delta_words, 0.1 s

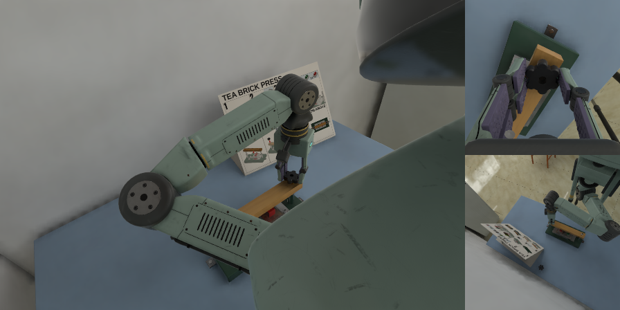R 103 513 486, 0 100 0, 86 0 -51, 40. Base. Camera 665, -8 65 75, 99 12 0

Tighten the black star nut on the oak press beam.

R right 1 near 1 cw 6 open 11 B500500500
